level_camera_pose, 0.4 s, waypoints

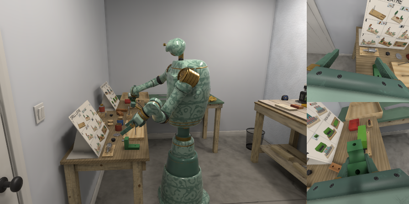R -224 482 2058, -19 58 79, 97 0 24, 40. L -159 415 1042, -77 64 7, 9 0 100, 110. Base. Camera 619, 0 24 97, 100 1 0
R444621765481558579597500524040 L460604511423564507509500600110 B500500500

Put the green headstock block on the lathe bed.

R444616765481558580597500523030 L460604510
